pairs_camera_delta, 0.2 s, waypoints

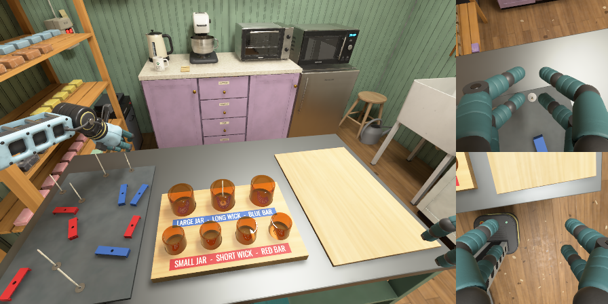R 371 147 320, 0 64 77, 100 0 0, 76, tips 19 -46 131, 19 46 131, -19 46 131, -19 -47 131. L -360 -27 717, 4 25 97, 100 4 -5, 15, tips 19 16 131, 19 -16 131, -19 -16 131, -19 16 131. Base. Camera 547, 0 -78 -62

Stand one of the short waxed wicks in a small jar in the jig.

R: position x=+0 y=+0 z=+0 grip=+1 thumb thumb_x=+0 thumb_y=+0 thumb_z=+0 index index_x=+0 index_y=+1 index_z=+0 middle middle_x=+0 middle_y=+1 middle_z=+0 | L: position x=+0 y=+16 z=+12 grip=-1 thumb thumb_x=+0 thumb_y=+0 thumb_z=+0 index index_x=+0 index_y=+0 index_z=+0 middle middle_x=+0 middle_y=+0 middle_z=+0 ring ring_x=+0 ring_y=+0 ring_z=+0 | base forward=+0 left=+0 turn_left=+0.0
